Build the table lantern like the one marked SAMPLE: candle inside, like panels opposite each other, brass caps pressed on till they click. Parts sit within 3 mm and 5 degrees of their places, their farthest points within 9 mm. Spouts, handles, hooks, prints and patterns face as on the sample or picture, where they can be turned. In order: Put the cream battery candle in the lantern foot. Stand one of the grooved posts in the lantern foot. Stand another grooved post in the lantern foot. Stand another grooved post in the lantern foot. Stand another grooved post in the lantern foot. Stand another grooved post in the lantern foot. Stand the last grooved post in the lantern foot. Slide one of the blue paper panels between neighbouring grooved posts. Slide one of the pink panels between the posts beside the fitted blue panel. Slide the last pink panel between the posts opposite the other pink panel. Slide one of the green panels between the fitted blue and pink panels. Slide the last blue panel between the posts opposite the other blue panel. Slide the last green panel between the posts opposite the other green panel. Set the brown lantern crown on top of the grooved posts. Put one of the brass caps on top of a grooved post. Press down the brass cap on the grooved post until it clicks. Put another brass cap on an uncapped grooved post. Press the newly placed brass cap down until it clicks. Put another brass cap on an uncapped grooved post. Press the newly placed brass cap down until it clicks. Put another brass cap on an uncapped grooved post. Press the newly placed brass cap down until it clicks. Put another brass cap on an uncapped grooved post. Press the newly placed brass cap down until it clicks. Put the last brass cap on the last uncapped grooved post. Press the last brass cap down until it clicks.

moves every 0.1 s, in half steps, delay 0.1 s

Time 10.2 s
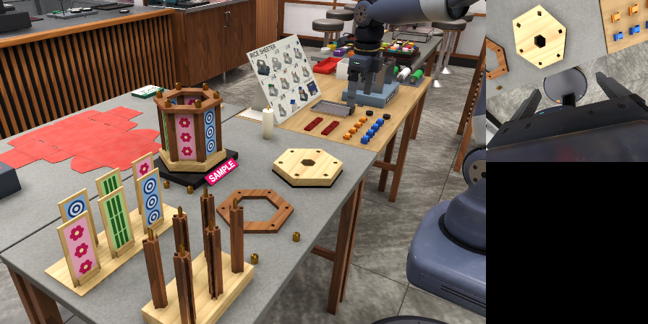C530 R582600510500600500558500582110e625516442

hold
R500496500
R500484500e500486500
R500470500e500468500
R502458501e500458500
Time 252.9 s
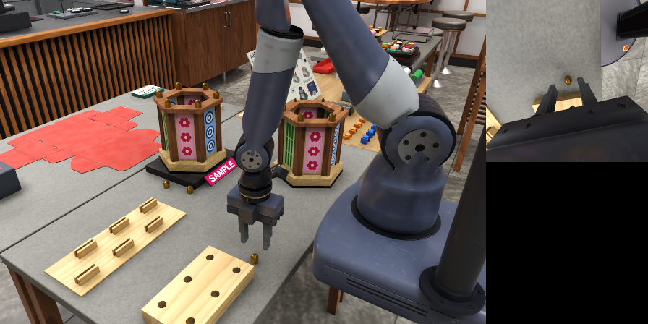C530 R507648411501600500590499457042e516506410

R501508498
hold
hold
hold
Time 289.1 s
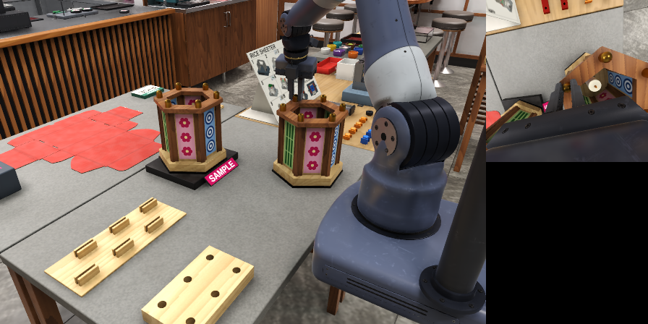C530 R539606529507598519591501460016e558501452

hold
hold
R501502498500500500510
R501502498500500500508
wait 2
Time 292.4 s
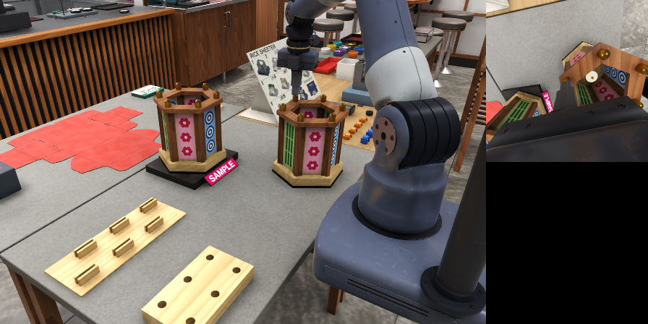C530 R539602529500600502591501459000e559504457

hold
R501522496
R502504494
R502470490
R504432484500500500540
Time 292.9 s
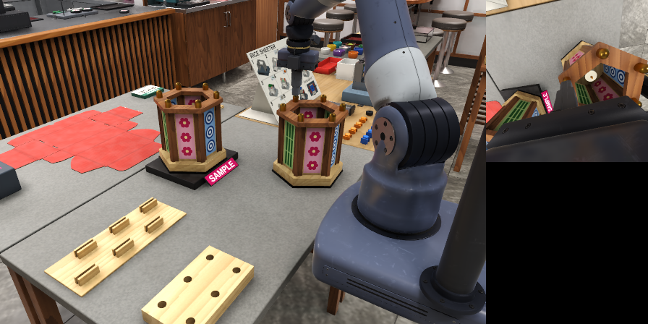C530 R539602528500600500591500459000e559504456

R507410475500500500540
R510414468500500500540
R509436471500500500540
R505462481500500500540
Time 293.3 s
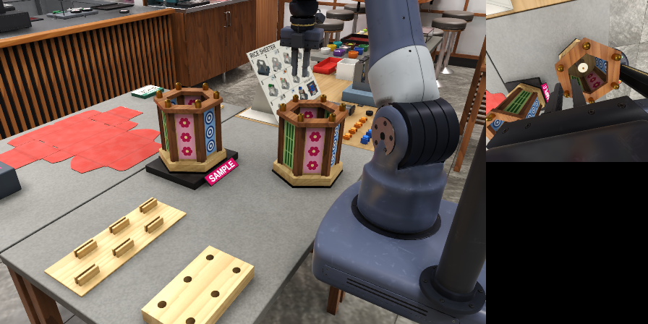C530 R540584523500600501591500459023e562497448

R503482493498500499540
R501494496498500499540
R501500498500500500534
hold
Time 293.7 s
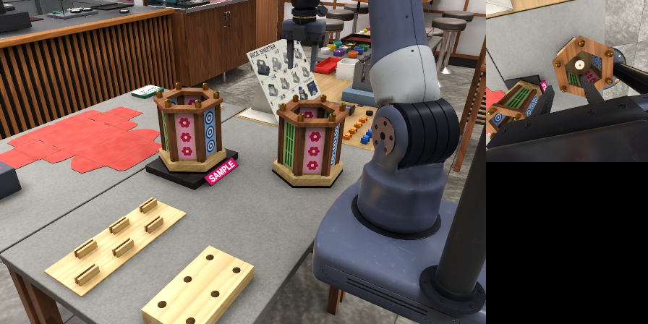C530 R541581521501600500591500459059e563495444

hold
hold
hold
hold
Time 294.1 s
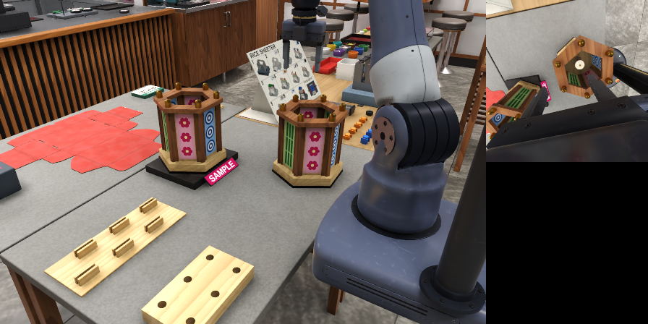C530 R541581521501600500591500459080e563495444

hold
hold
hold
hold
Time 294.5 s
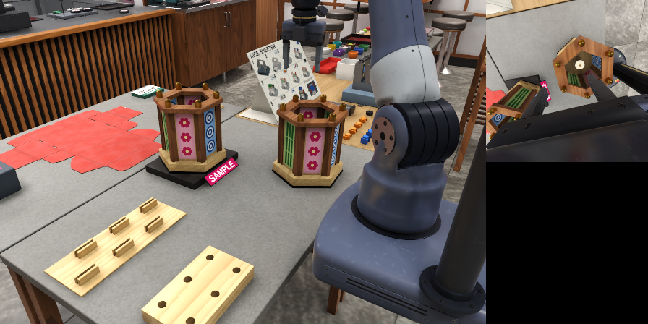C530 R541581521501600500591500459080e563495444

hold
hold
hold
hold
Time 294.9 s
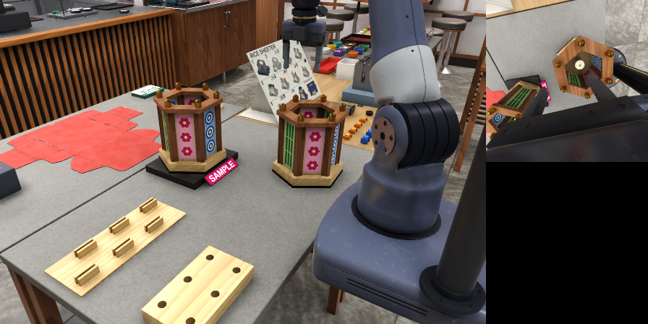C530 R541581521501600500591500459080e563495444

done
